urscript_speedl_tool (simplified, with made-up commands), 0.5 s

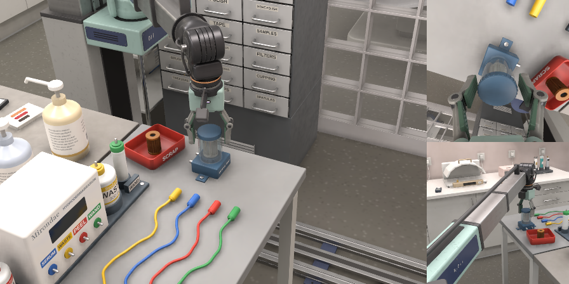R -39 725 1020, 0 100 0, -100 0 5, 66. Camera 812, -2 59 81, 100 4 0

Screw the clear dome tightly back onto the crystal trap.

speedl(in_tool([0.000, 0.000, 0.000, 0.00, 0.00, 0.07]), a=5)
rq_move(143)
